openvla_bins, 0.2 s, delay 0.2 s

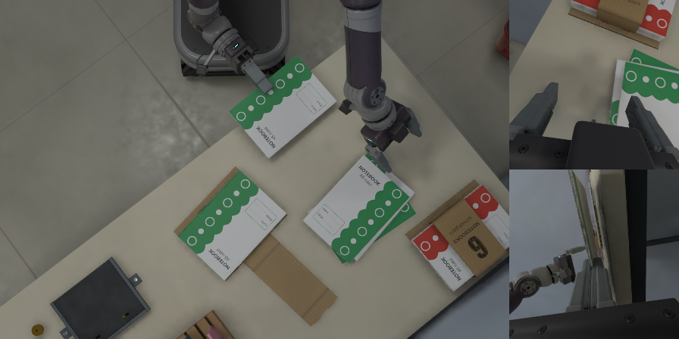R 26 -190 1368, 64 76 -7, -2 10 100, 2. L 321 -46 1305, 48 49 73, -65 75 -8, 94. Base. Camera 1362, 0 -11 -99

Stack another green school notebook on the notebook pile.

115 161 108 135 120 126 0 128 128 128 128 128 128 255 128 128 128
